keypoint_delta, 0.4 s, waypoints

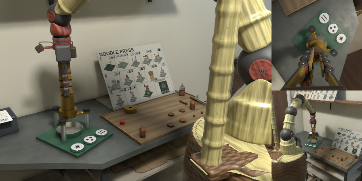R -261 374 984, 1 100 1, 26 0 -96, 13. Base. Camera 1372, 0 35 94, 100 -1 0

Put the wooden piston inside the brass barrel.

R500501500489499540511499461 B500500500
